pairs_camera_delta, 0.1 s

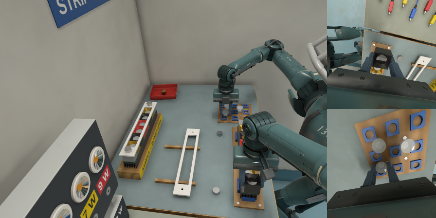R 296 16 1147, 12 82 56, 97 3 -25, 28. L 257 211 698, 13 82 56, -97 -2 25, 42. Base. Camera 715, -12 -82 -56

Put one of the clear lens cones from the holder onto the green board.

R: position x=-1 y=-7 z=-5 grip=-6 | L: position x=+0 y=+0 z=+0 grip=-10 | base forward=+0 left=+0 turn_left=+0.0
